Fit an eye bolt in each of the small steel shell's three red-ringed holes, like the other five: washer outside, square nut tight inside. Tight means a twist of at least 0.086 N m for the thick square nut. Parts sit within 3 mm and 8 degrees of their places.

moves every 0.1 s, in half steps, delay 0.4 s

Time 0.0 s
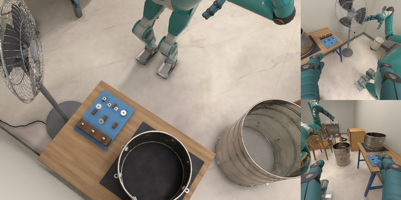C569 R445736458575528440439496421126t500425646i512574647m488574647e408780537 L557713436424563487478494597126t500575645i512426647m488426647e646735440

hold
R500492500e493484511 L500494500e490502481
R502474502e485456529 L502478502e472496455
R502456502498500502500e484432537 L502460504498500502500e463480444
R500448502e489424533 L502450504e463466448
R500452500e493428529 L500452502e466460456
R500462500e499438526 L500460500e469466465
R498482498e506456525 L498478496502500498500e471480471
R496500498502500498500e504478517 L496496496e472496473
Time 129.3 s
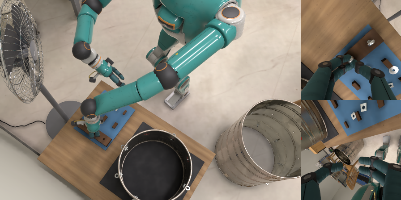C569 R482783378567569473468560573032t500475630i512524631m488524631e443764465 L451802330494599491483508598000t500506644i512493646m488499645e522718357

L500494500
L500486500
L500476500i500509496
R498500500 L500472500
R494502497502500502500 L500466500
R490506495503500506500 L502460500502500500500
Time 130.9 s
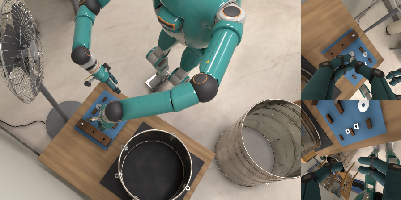C569 R474788374553583480458546578032t500475630i512524631m488524631e442757459 L462779337466592520479472594000t500506644i512493646m488499645e549701339

R468520481511502527500 L552458527539492536500
R470520481511502527500 L550458527539492536500
R472520483510500525500 L549460529541492536500
R472518483508500523500 L549460529539494536500e577534512
R473516485508502521500 L549460529539494536500
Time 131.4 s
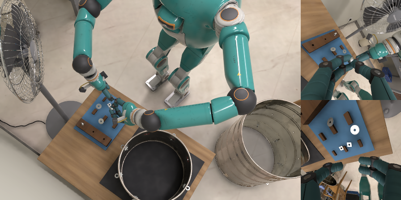C569 R465794369532594489450527582032t500475630i512524631m488524631e444750450 L476766345438564545488436576000t500506644i512493646m488499645e580706331

R477514488508502517500 L547460531539492536500
R481514488507500515500 L543464528535492532500
R485512490505500513500 L536468524531494529500
R489510493503500510500 L526478519524496522500
R492506495503500508500 L517486512517498516500
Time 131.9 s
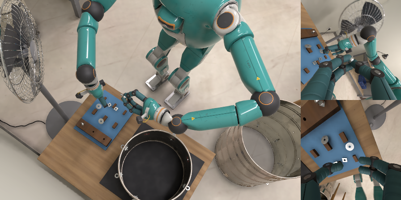C569 R457799364511599497447509584032t500475630i512524631m488524631e449744442 L488753353420522555508412547000t500506644i512493646m488499645e604715333

R494502495 L509492507509500509500
L504498502
hold
L500500500
hold
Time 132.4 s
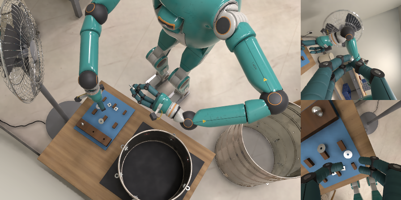C569 R453801362502600501446500584032t500475630i512524631m488524631e453741437 L496745358415493553525407528000t500506644i512493646m488499645e614721337

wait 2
R501516494498500502500
R499534490498498504500
R501540490498498504500
R499536492
R500530496500500502500
R500520498
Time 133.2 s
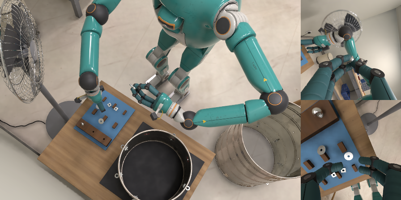C569 R453805361500600500446500584032t500475630i512524631m488524631e455742436 L496745358416492553525407527000t500506644i512493646m488499645e615722337

R500510500
R500504500
hold
Rt500505500i500496500m500496500
Rt500506500i500495500m500495500
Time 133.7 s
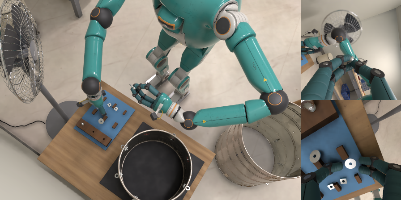C569 R453811360499600500446500584032t500475630i512524631m488524631e458744434 L496745358416492553525407527000t500506644i512493646m488499645e615722337

Ri500495500
Ri500495500m500495500
Rt500502500i500495500m500495500
Ri500495500m500495500
Rt500503500i500495500m500495500
Rt500499500i500499500m500500501
Rt500501499i500499499m500499499
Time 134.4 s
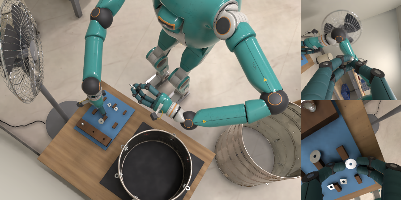C569 R453811360499600500446500584022t500480629i512519630m488519630e458744434 L496745358416492553525407527000t500506644i512493646m488499645e615722337

Rt500502498i500498498m500498498
Rt500504499i500497499m500497499
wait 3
R500502500
hold
hold
R500500500
hold
R500496500
R500492500
R500486500
R500482500
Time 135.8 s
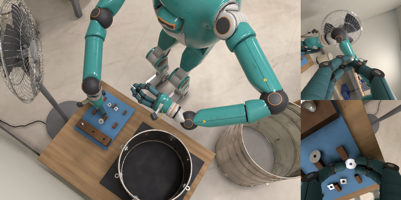C569 R453811360499600500446500584018t500481630i512516631m488516631e458744434 L496745358416492553525407527000t500506644i512493646m488499645e615722337

R500476500
R500474500e490482503
R500472500
R500474500
R500484500
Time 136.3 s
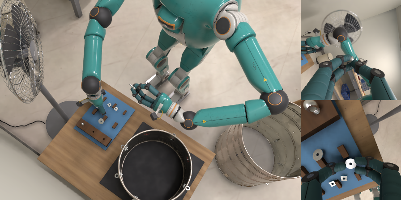C569 R453808360499600500446500584018t500481630i512516631m488515631e457744435 L496745358416492553525407527000t500506644i512493646m488499645e615722337

R500490500
hold
hold
hold
R506488503495500493500
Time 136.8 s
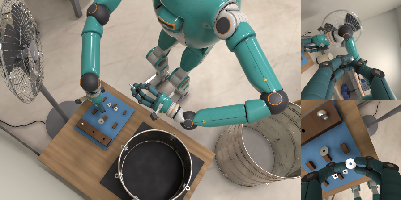C569 R453802360499600500446499584018t500481630i512516631m488515631e455740435 L496745358416492553525407527000t500506644i512493646m488499645e615722337

R512472505489500485500
R517456508484500476500
R523446510479502470500
R529434513475502463500
R533428513472502459500
R533426513470502457500
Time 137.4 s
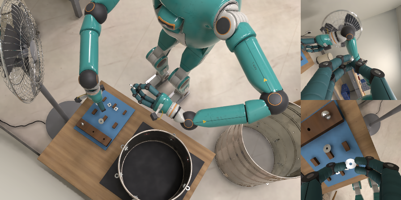C569 R455798360506600494446508584018t500481630i512516631m488515631e450741440 L496745358416492553525407527000t500506644i512493646m488499645e615722337

R533426513472502457500
R535426513472502457500e484530545
R535428511470502457500
R537428512470502457500
R537428514472502457500
